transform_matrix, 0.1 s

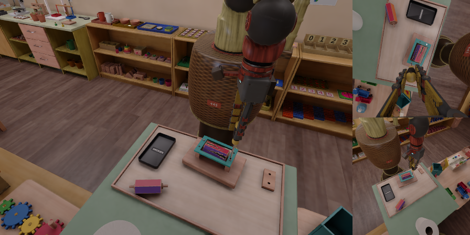R 427 138 933, -1 -1 -100, -94 -34 1, 24. Camera 853 170 1312, -67 -36 -65, -47 88 0
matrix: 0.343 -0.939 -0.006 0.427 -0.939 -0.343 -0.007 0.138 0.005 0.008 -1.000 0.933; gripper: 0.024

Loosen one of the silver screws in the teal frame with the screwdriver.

matrix: 0.783 -0.622 0.004 0.427 -0.622 -0.783 -0.005 0.140 0.006 0.001 -1.000 0.932; gripper: 0.015
